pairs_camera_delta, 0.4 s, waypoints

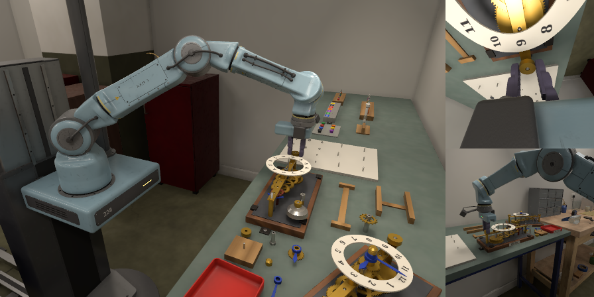R 235 11 877, 1 92 40, -89 -17 41, 23. Base. Camera 461, 0 -91 -41

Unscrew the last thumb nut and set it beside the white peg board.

position x=+0 y=-3 z=+10 rotation rx=-0.2 ry=-49.7 rz=-21.5 grip=-23
